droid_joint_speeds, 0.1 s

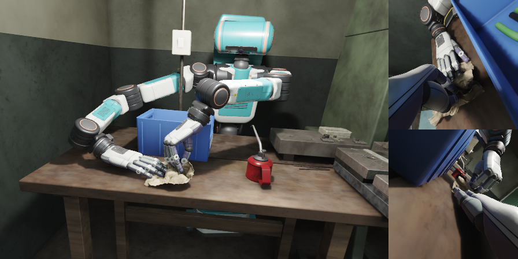R joints 67 64 -57 60 137 -78 -93, 582 -399 671, 11 35 -93, 27 89 36, 26, tips 56 104 74, 27 140 92, 4 150 96, -18 142 93, -39 120 81. L joints 104 -19 -92 40 98 -59 -31, 619 -281 748, 14 14 -98, -9 99 13, 0, tips 14 -47 121, 22 -56 121, 4 -56 122, -13 -51 119, -28 -54 107. Torso joints 170. Camera 1205 -301 1036, -95 9 -29, 7 100 5

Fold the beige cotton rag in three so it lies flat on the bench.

[0.00, 0.00, 0.00, 0.00, 0.00, 0.00, 0.00, 0.77, 0.000, 0.000, 0.000, 0.000, 0.008, -0.010, 0.000, 0.000, 0.000, 0.000, 0.000, 0.000, 0.000, 0.000, 0.000, 0.00, 0.00, 0.00, 0.00, 0.00, 0.00, 0.00, 1.00, 0.000, 0.000, 0.000, 0.000, 0.000, 0.000, 0.000, 0.000, 0.000, 0.000, 0.000, 0.000, 0.000, 0.000, 0.000, 0.000]
